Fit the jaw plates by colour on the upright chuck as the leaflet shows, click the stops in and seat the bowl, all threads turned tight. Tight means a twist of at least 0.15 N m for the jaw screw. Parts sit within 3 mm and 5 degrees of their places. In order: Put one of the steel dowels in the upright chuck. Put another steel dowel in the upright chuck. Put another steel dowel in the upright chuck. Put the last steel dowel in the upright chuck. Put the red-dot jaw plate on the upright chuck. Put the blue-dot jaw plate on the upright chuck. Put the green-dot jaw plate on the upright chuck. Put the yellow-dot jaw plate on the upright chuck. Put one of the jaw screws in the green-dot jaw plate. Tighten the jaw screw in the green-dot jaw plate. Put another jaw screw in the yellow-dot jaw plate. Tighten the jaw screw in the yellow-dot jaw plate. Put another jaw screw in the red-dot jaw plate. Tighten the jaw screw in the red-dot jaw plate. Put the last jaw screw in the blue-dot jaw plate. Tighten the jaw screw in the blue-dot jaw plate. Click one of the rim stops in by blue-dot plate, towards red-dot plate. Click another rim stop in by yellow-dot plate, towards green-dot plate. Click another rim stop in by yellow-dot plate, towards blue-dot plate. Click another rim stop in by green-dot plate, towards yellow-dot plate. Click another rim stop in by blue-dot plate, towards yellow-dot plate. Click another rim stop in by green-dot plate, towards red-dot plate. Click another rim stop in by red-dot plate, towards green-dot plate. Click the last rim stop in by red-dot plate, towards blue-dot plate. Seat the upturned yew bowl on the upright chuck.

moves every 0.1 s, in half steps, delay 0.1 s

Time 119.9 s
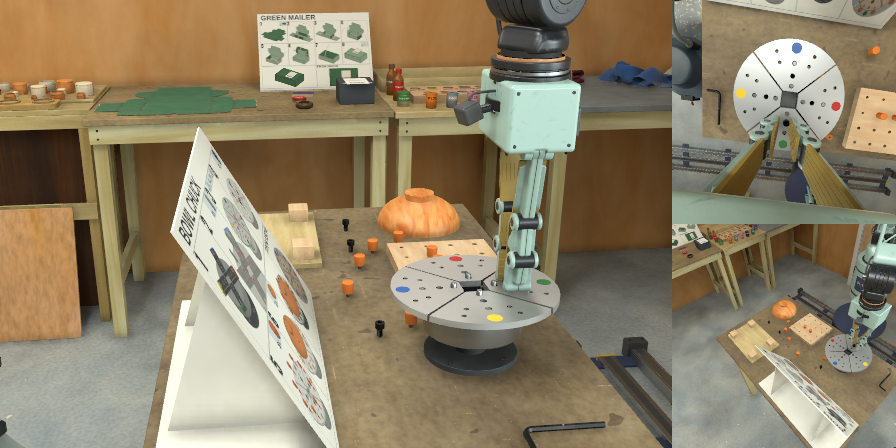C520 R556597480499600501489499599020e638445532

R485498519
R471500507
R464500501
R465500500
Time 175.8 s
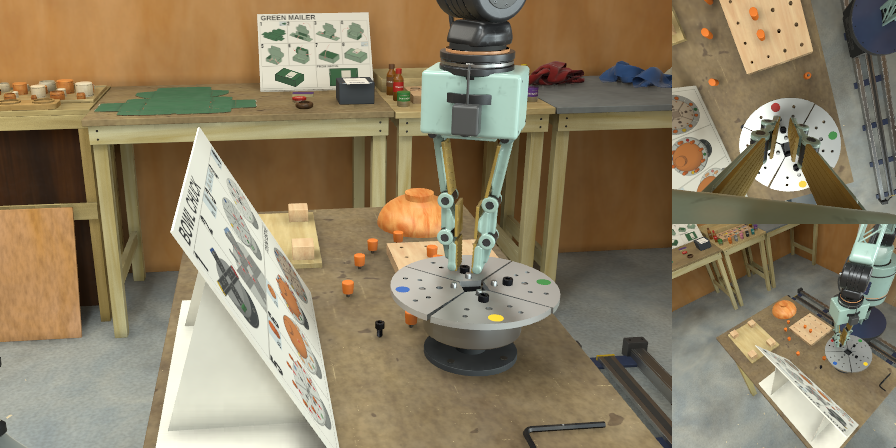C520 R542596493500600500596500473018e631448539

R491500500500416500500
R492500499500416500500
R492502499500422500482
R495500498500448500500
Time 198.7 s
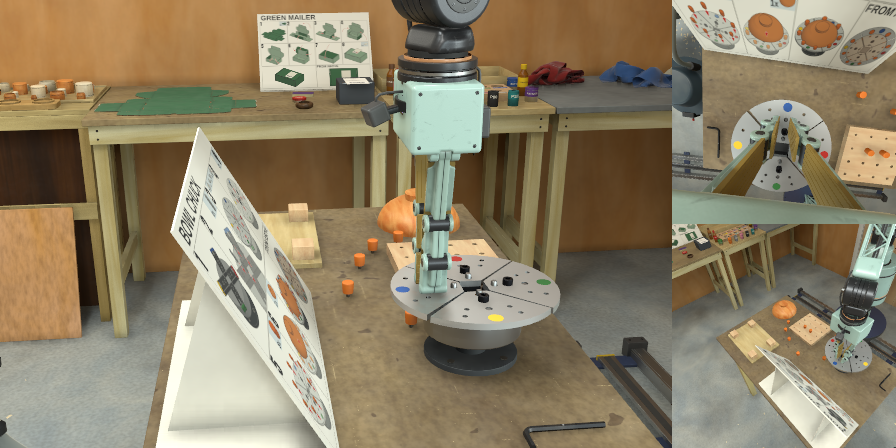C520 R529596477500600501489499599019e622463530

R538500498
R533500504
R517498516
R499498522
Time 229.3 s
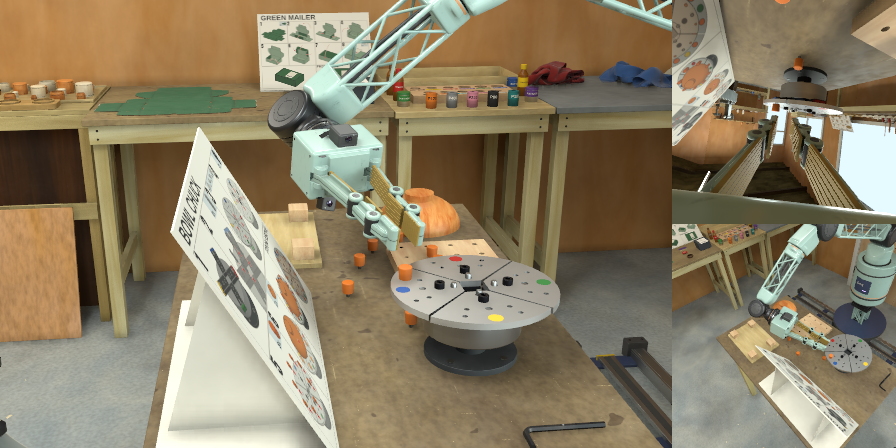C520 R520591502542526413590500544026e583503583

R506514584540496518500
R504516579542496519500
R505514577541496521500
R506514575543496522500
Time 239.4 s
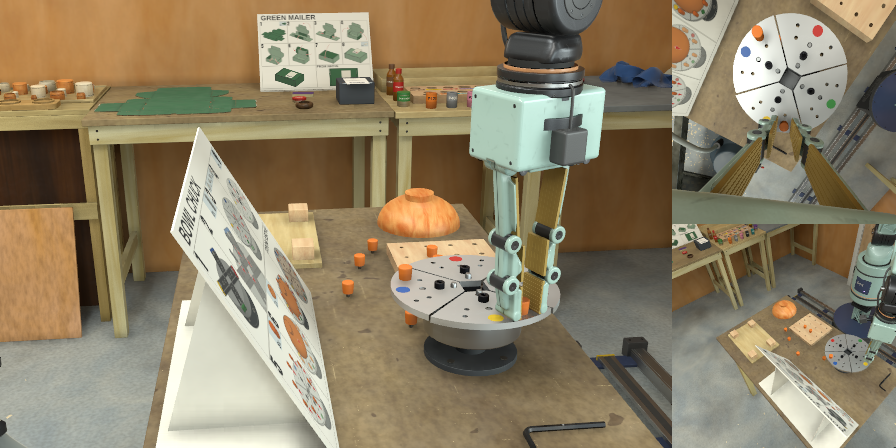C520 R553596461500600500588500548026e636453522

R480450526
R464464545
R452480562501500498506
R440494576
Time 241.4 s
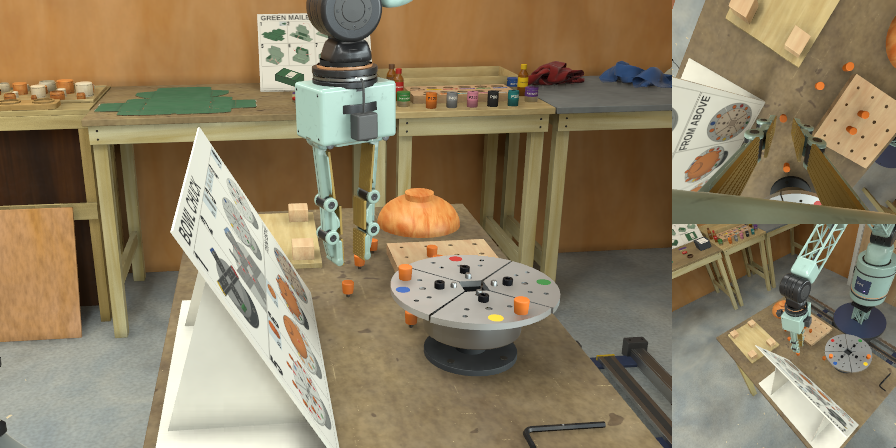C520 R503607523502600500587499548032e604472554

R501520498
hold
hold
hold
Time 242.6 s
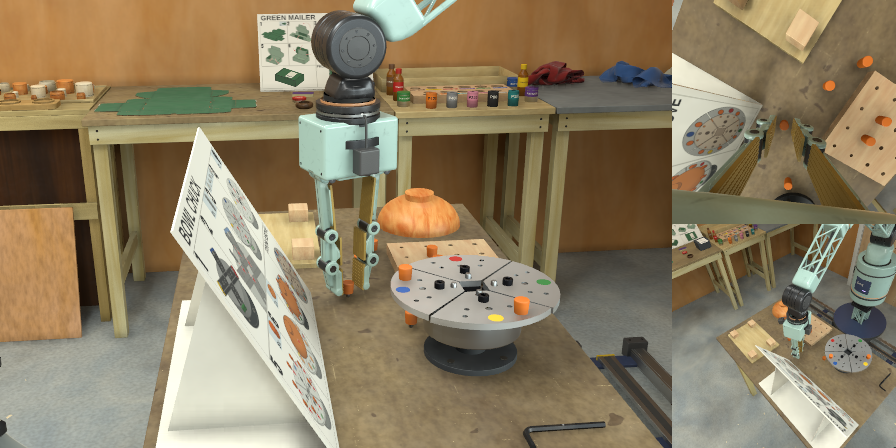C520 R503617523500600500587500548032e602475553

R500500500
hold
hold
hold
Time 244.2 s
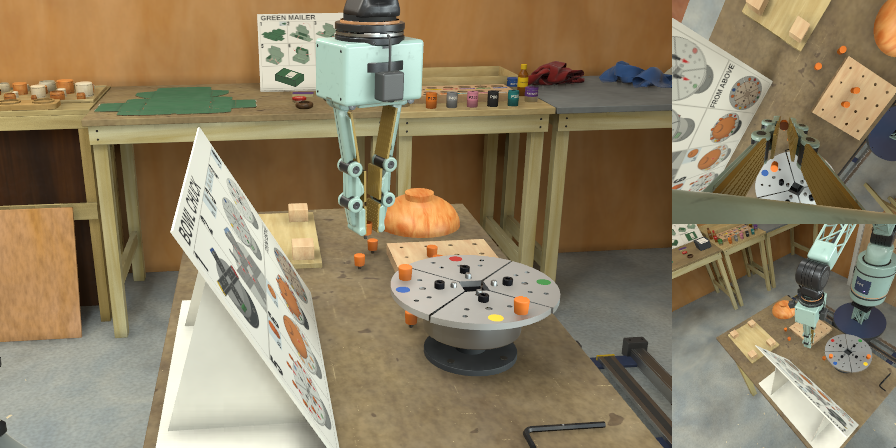C520 R511588509499600500588501548016e614462549

R548490403
R548496403
R548500403
R550500404
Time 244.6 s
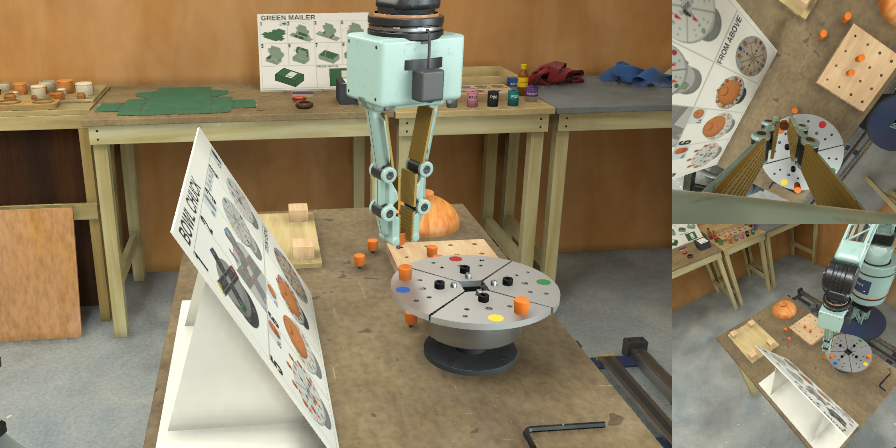C520 R521586489499600501588500548016e620459539

R550500404
R547500405
R544502412
R538504425
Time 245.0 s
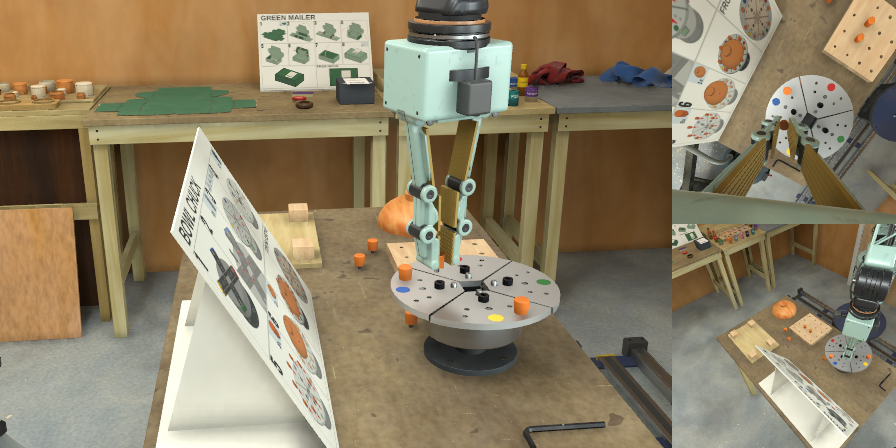C520 R531586469499600501588500548016e625460528

R530516443
R519526463
R509532480
R502524495
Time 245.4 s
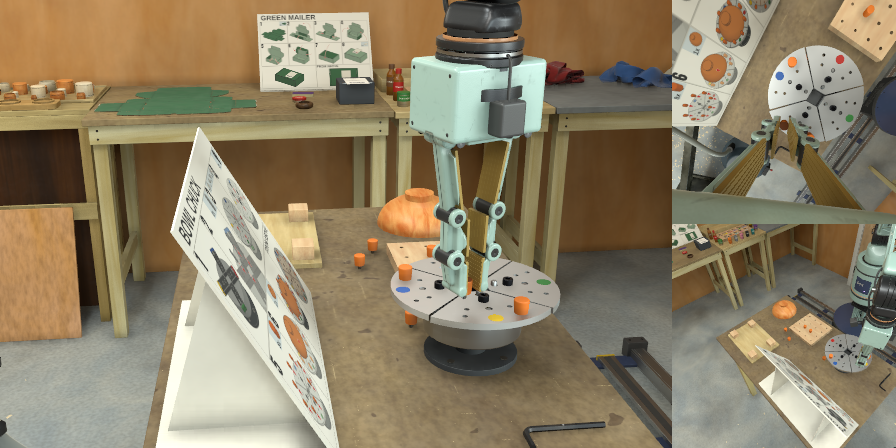C520 R537589459500600501587500548016e628462521

R500514500
hold
hold
hold
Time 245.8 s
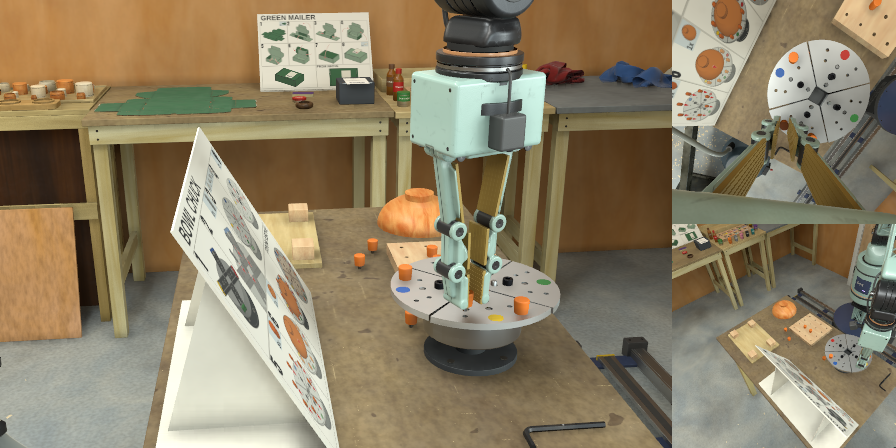C520 R537592458500600500587500548016e627463520

R500502500
R501504498
R501506498
R501508498
R500508500
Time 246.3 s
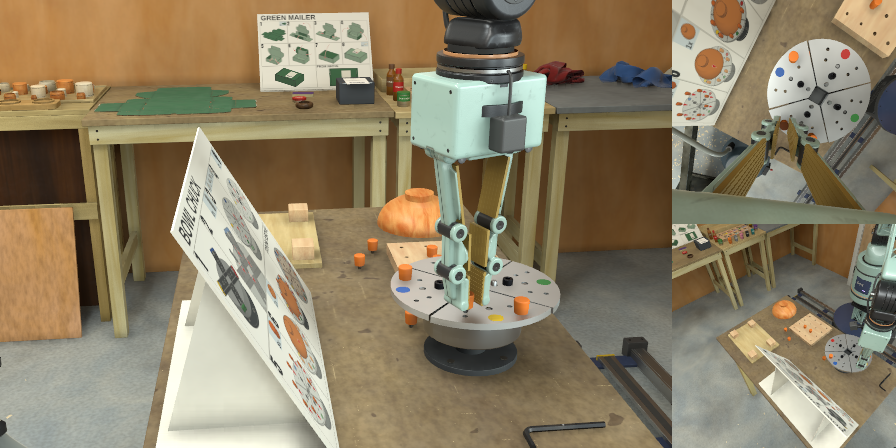C520 R537593458500600500587500548016e627463520

R500508500
R500506500
R500510500
R500512500
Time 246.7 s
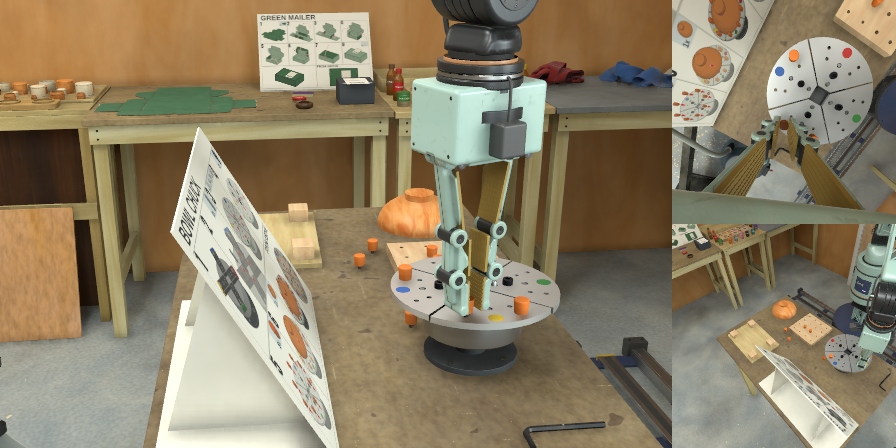C520 R537594458500600500587500548016e627464520

R500512500
R500512500
R500516500
R500522500
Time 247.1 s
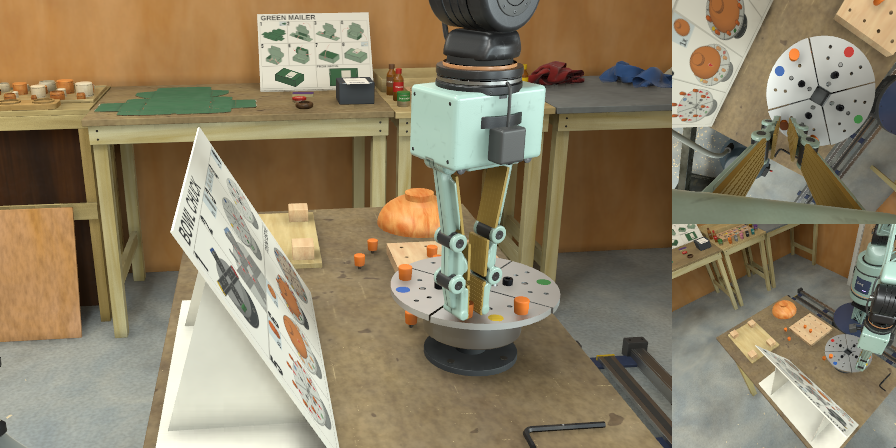C520 R537595458500600500587500548016e627464520

R500526500
R500500500
hold
hold
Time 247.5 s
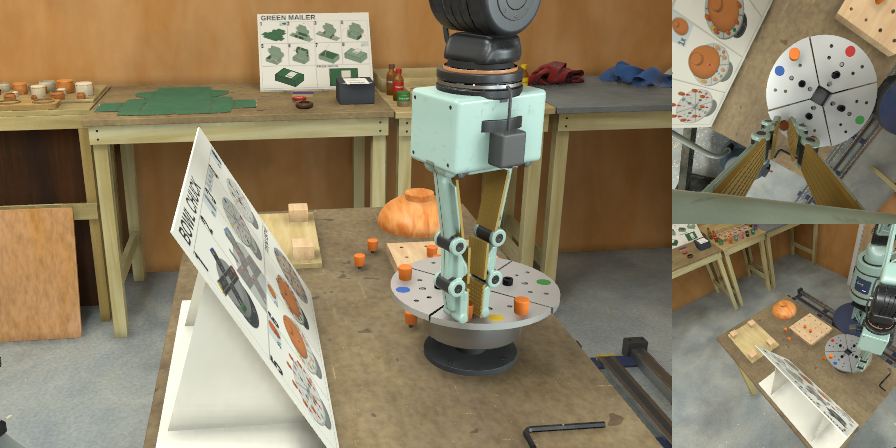C520 R537596458500600500587500548016e626465519

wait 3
R501492498
R501490498
hold
hold
R500498500
hold
hold
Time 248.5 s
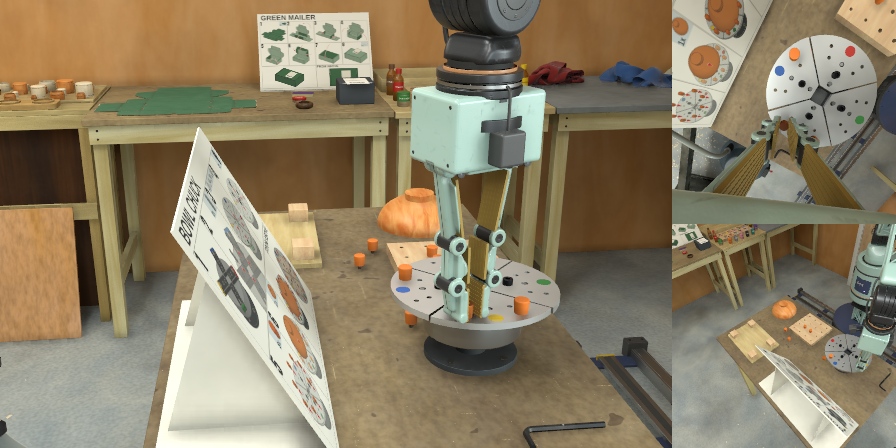C520 R537596458500600500587500549016e626465519

hold
R500500500
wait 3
R500500500500500500510
hold
hold
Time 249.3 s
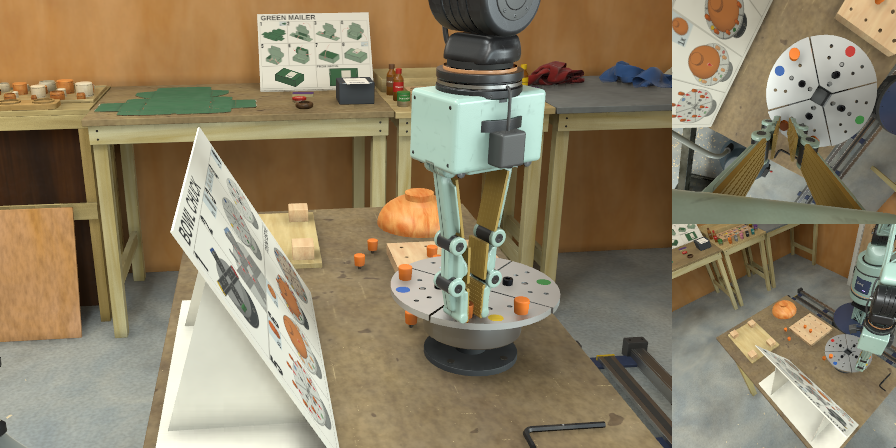C520 R537596458500600500587500549019e626465519

hold
R500496500
R501478503
R500462509
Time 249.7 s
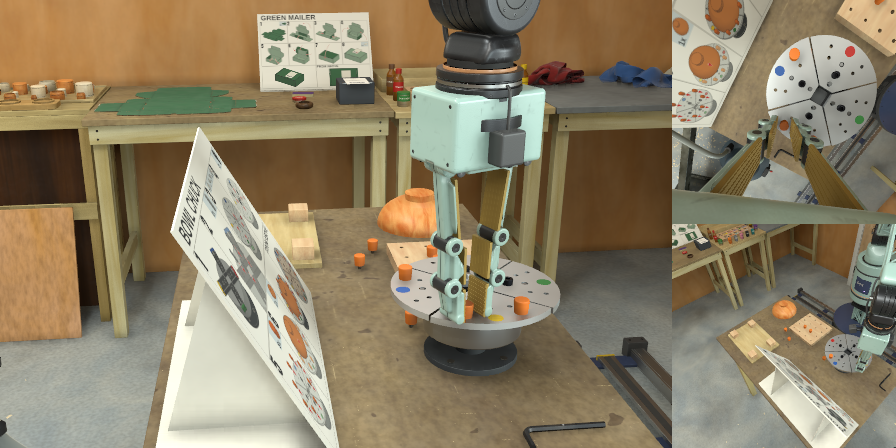C520 R537596458500600500587500549026e626465519

R500464524
R500478544
R501492566
R503496585500500500506
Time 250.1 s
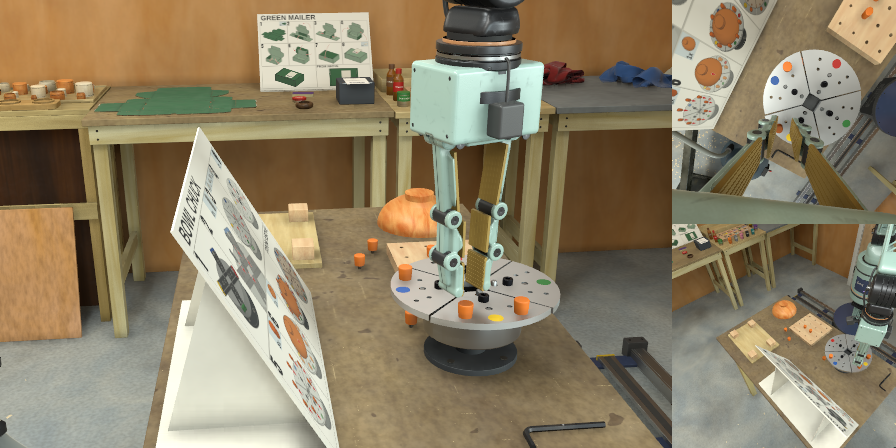C520 R537590465499600500587501549026e628460523

R504498598
R504498607
R503498611
R505498610
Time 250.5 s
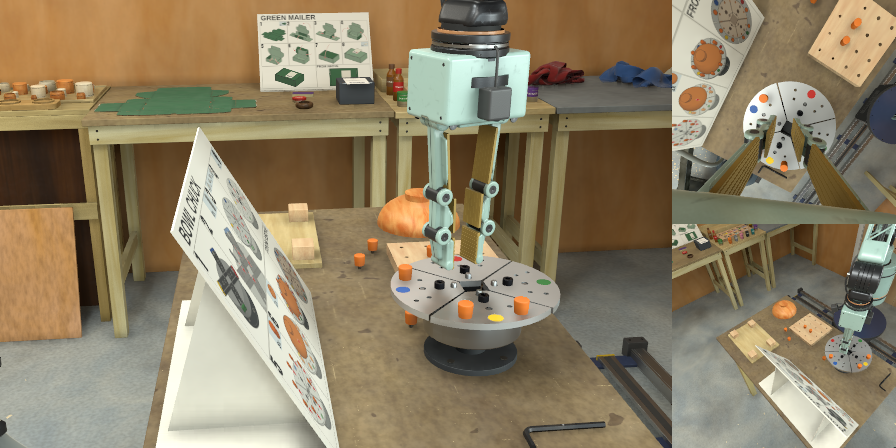C520 R538590485499600499587502549032e630451535

R505498610
R504500609
R504500609503500497500
R504500609
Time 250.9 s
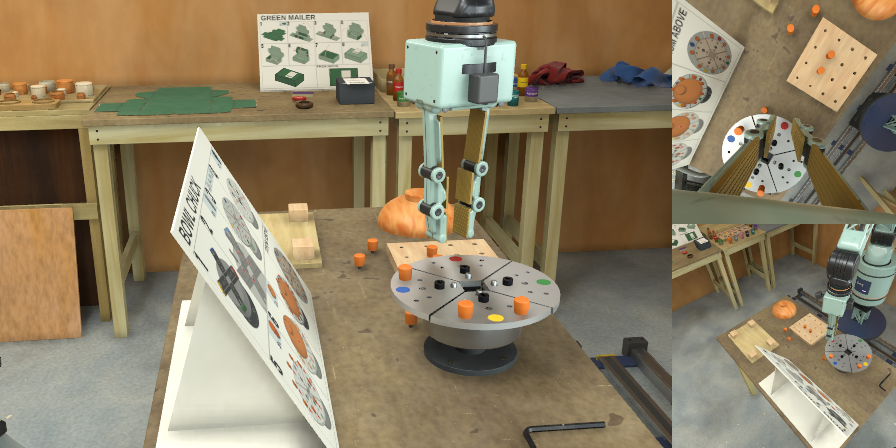C520 R538590508499600499587502549032e632444547

R505500612
R504508607
R502524597
R502540582
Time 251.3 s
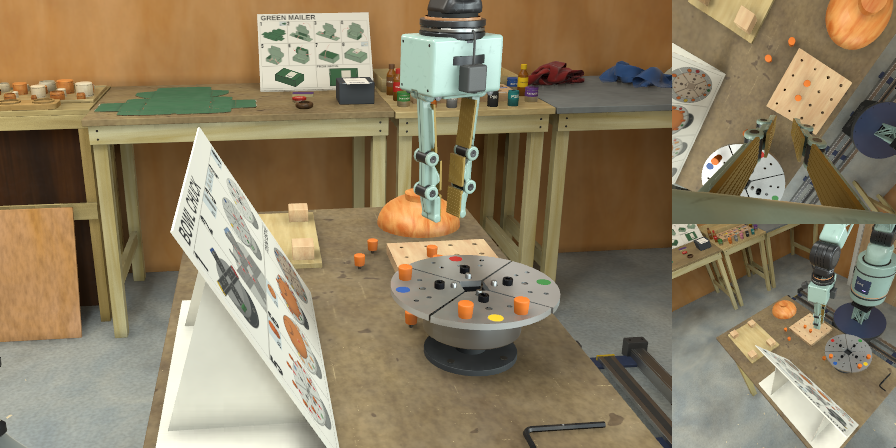C520 R539591530499600499587501549032e632440559

R502560560
R502568540
R501564518
R501550507
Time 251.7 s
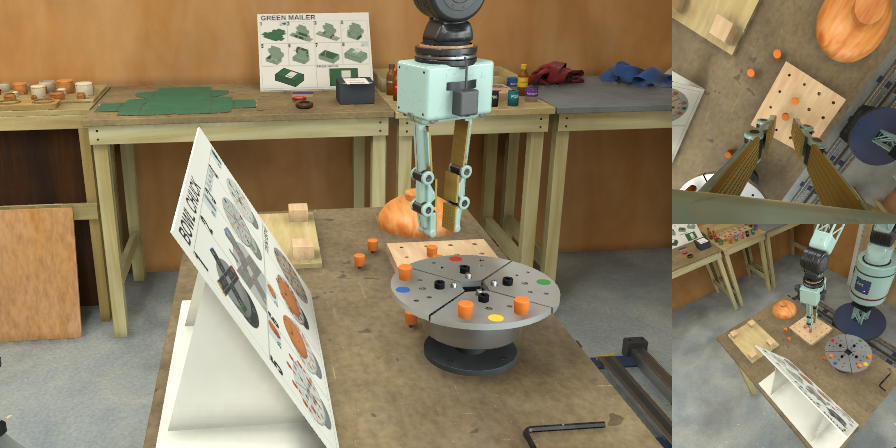C520 R539603541500600499587500549032e628442565

R501530503
R499516502
R500506500
hold
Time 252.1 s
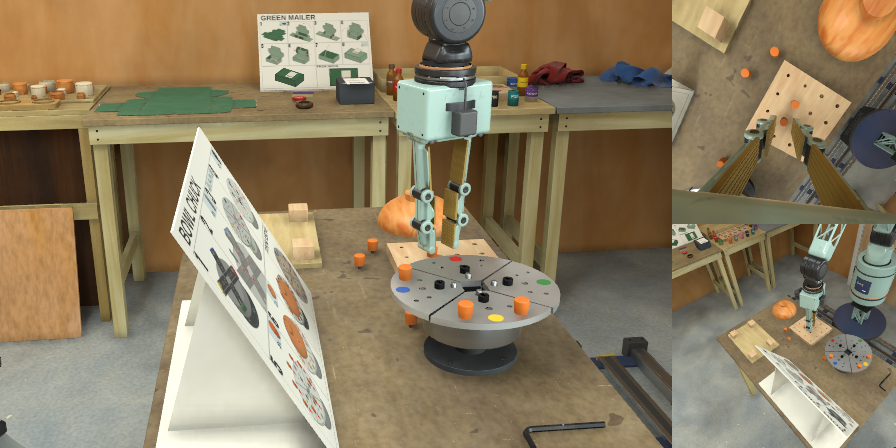C520 R539608542500600500587500549032e624445564

hold
hold
R500514500
R500526500
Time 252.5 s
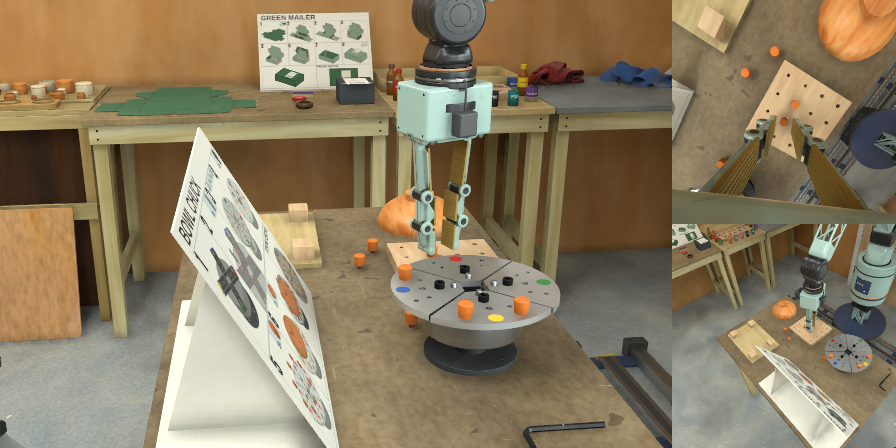C520 R539609542500600500587500549032e624445564

R500530500
R500522500
R500512500
R500508500
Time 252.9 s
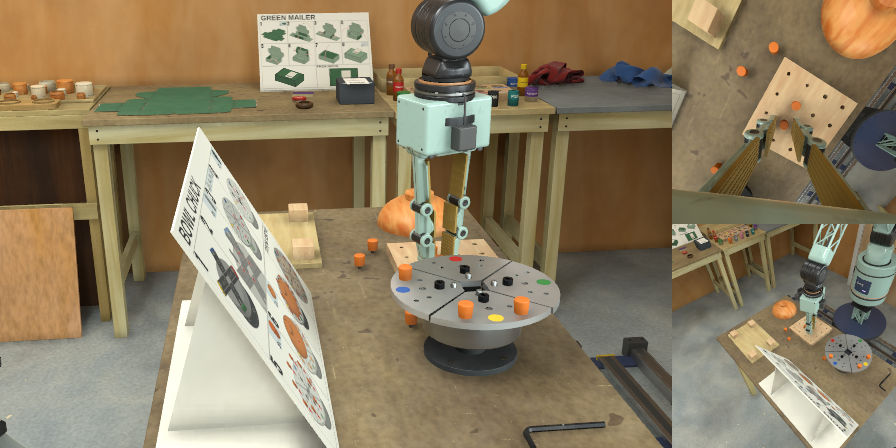C520 R539614542500600500587500549032e622448564

hold
R500500500500500500468
hold
hold
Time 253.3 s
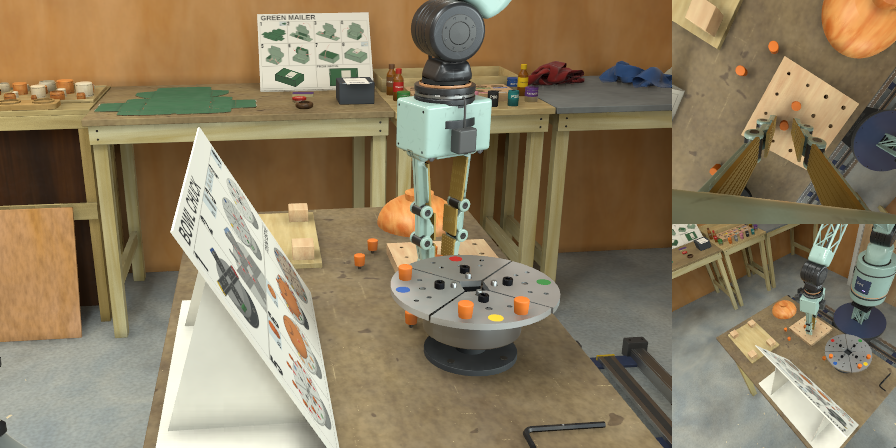C520 R539615542500600500587500549032e621448563

hold
hold
hold
R500498500
R501480498
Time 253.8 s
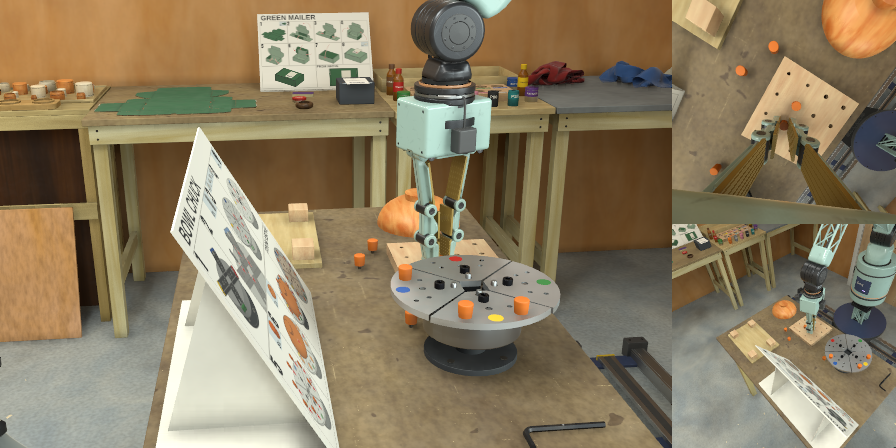C520 R539615542500600500587500549016e621448563

R502458496
R505432489
R508420477
R515418456
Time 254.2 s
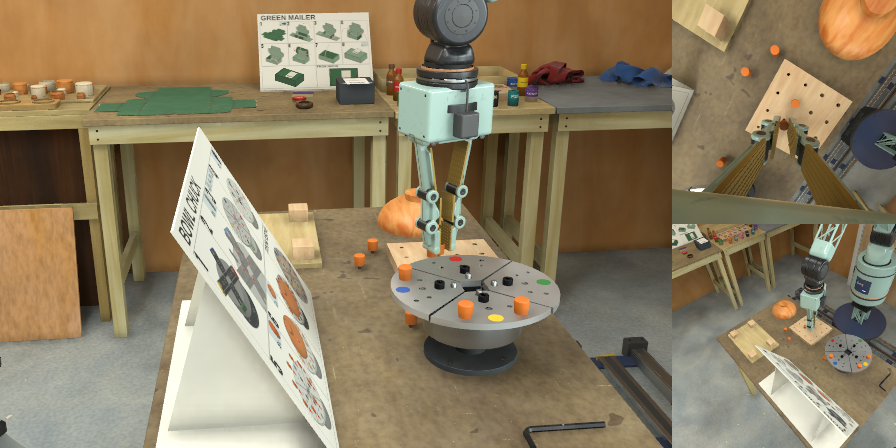C520 R540607541499600500587501549016e626444564

R523430434
R529452412
R534470399
R538486392
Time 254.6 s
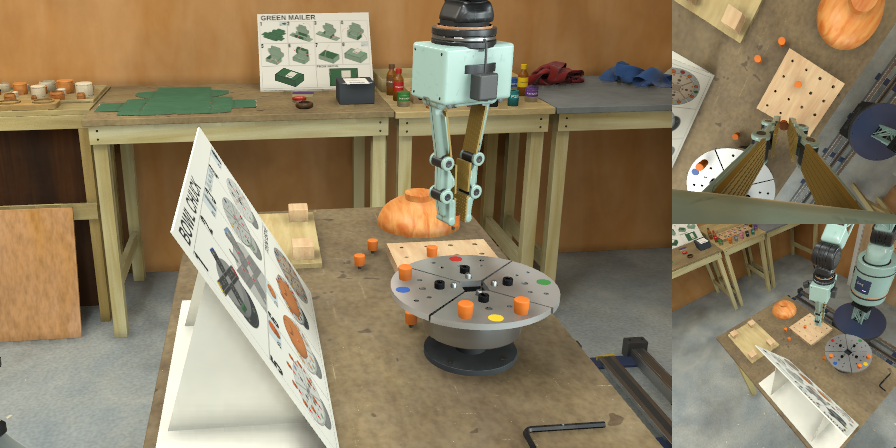C520 R544592529499600501587500548016e634438559

R540490391
R538492390
R538490392
R538492392
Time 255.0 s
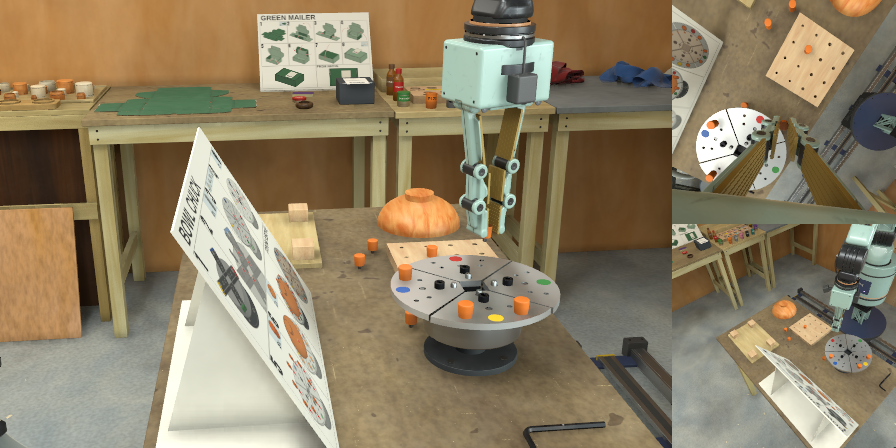C520 R552590507499600502587500549016e640437548

R538492392
R534492399
R531494411
R526504433
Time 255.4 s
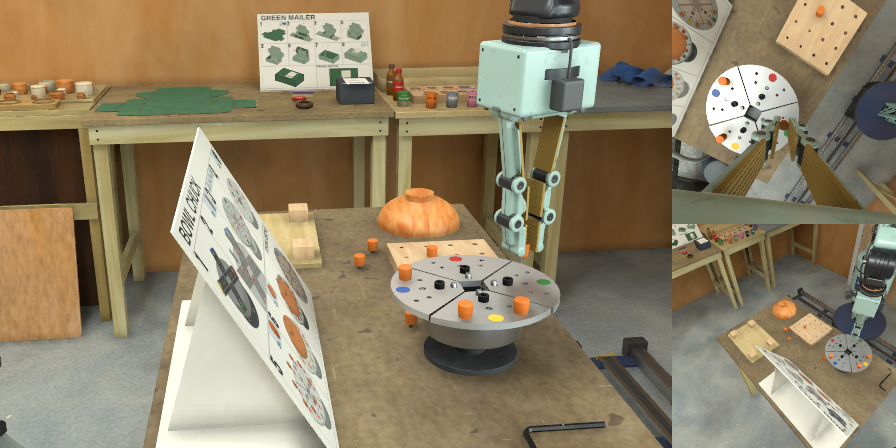C520 R560588485499600502587500548016e644439536

R518514451
R508524473
R503524488
R501516498
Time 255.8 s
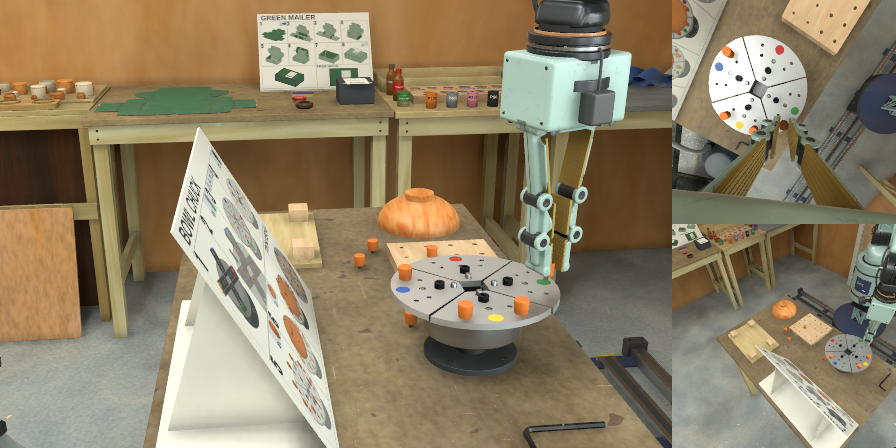C520 R564590474500600501587499549016e645441530

hold
hold
hold
R500502500
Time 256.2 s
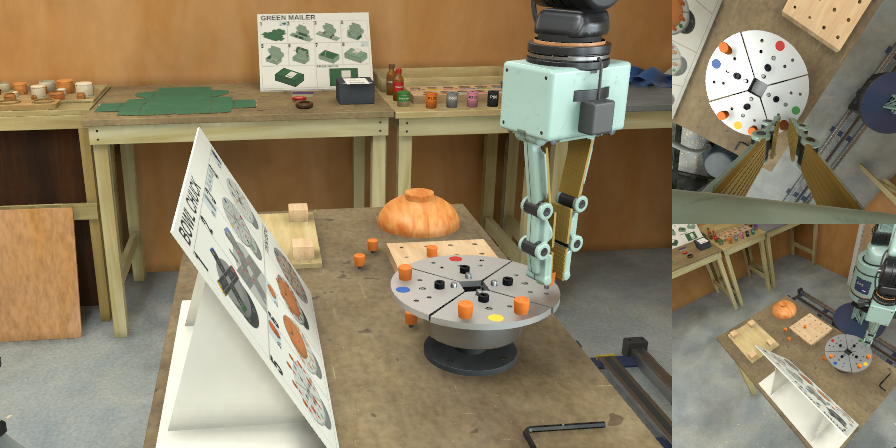C520 R564592474500600500587500549016e644442530

R500504500
R500506500
R500506500
R500508500
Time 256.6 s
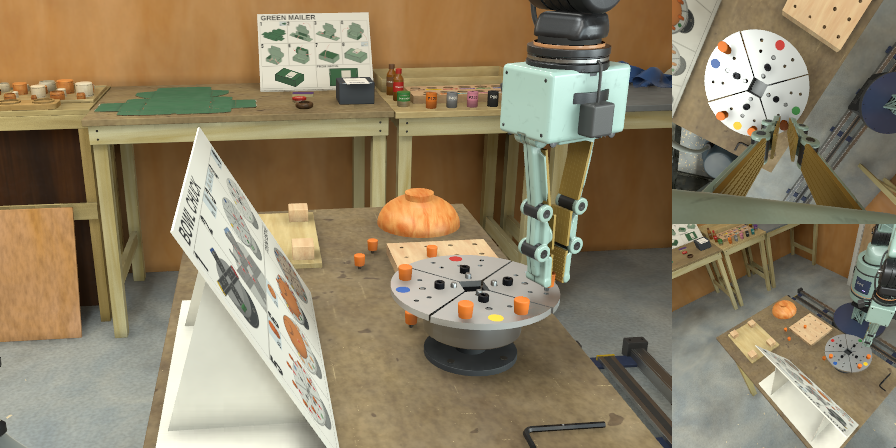C520 R564593474500600500587500549016e644442530

R500508500
R500508500
R500508500
R500510500
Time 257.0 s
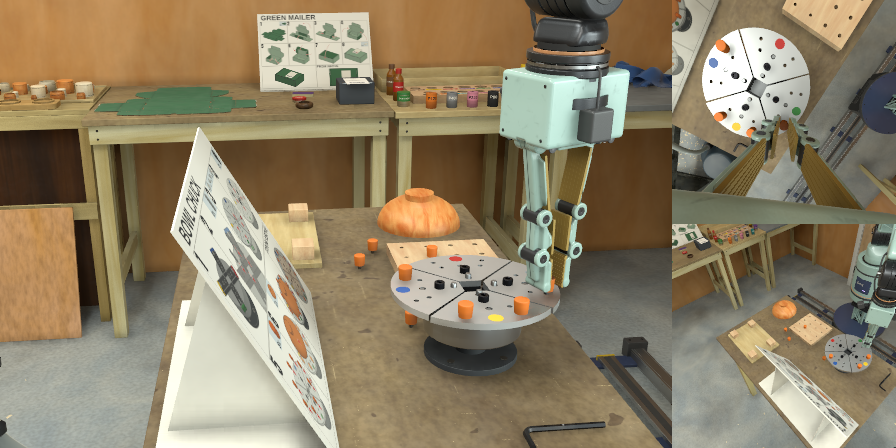C520 R564594474500600500587500549016e643443530

R500512500
R500512500
R500516500
R500522500
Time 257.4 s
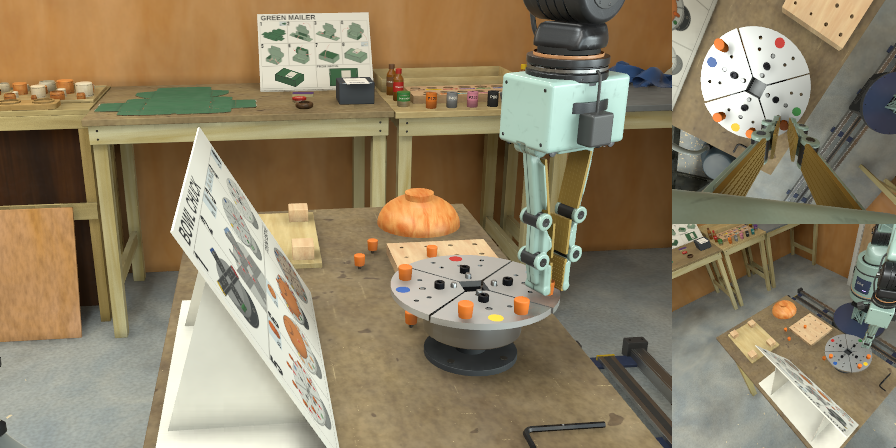C520 R564595474500600500587500549016e643443529

R500524500
R500528500500500500500
R500526500
R500500500
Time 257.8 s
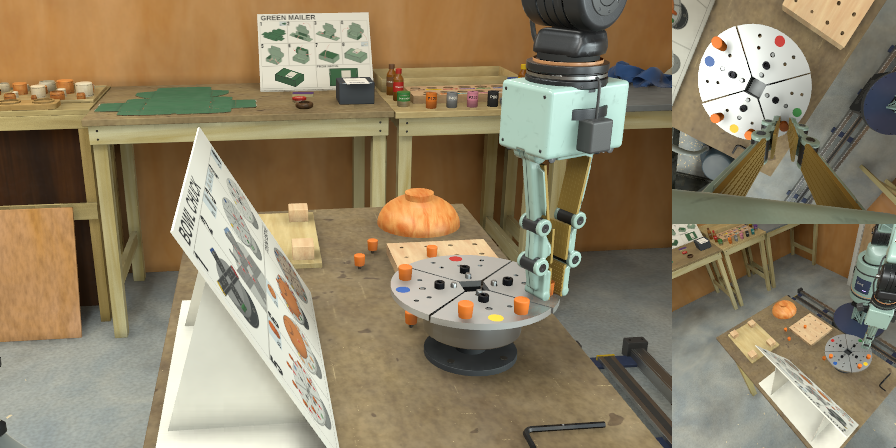C520 R564597474500600500587500549016e642444529

hold
hold
hold
hold
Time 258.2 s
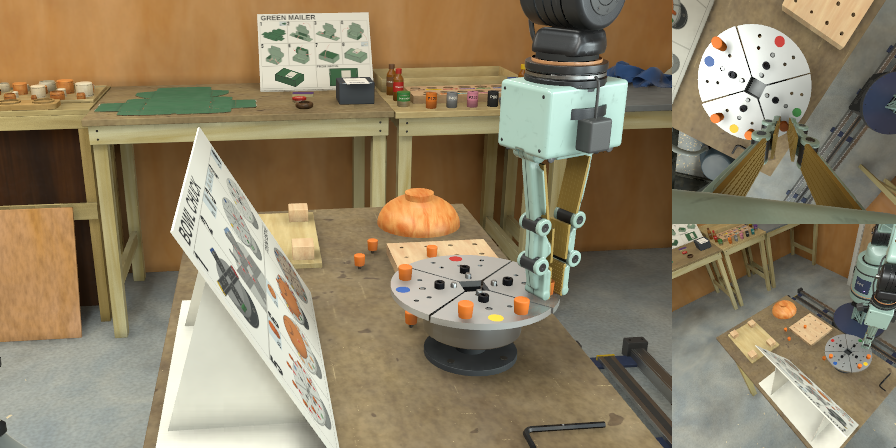C520 R564596474500600500587500549016e642444529

hold
R500492500
R500480500
R500476500
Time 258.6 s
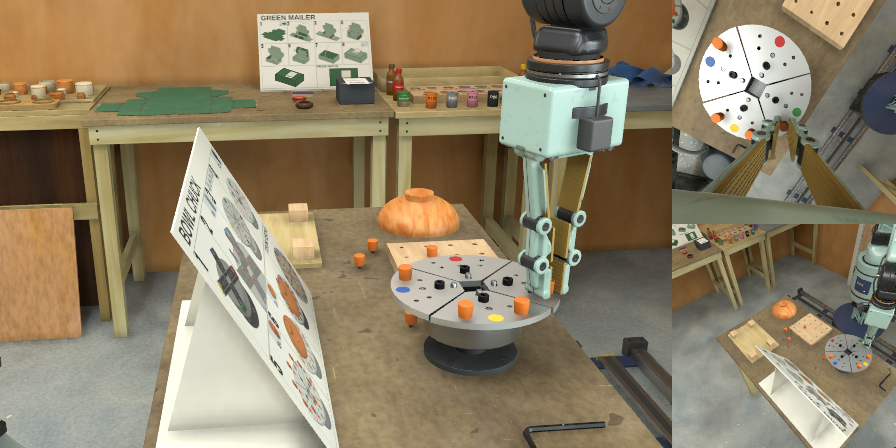C520 R564596474500600500587500549016e643443529

R500482500
R500492500
hold
hold
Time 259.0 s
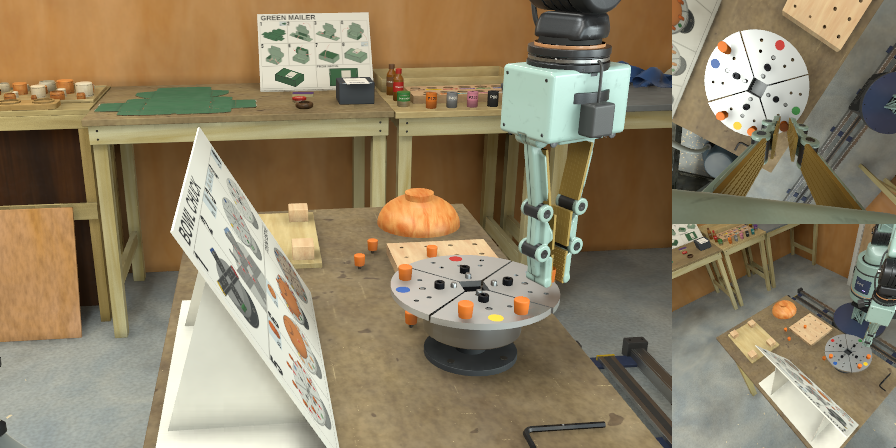C520 R564592474500600500587500549016e644442530

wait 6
R500502500
R501506498
R501508498
R501508498
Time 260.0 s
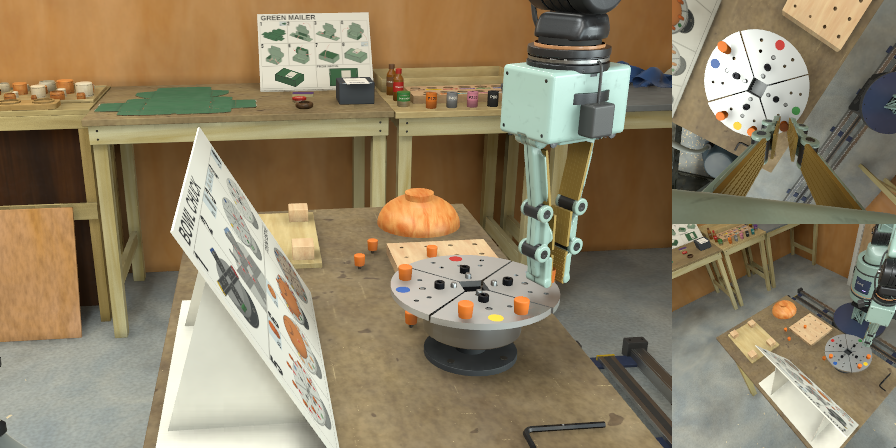C520 R564593474500600500587500549016e644442530

R500506500
R500506500
R500508500
R500510500
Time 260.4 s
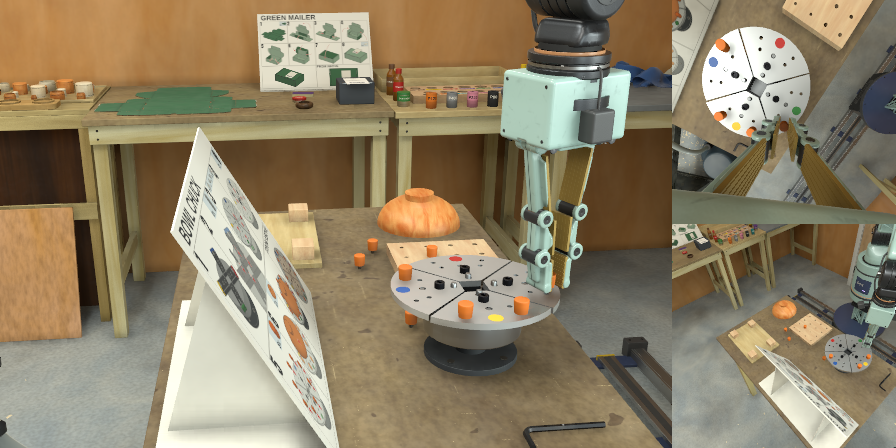C520 R564594474500600500587500549016e644443529

R500512500
R500514500
R500518500
R500524500
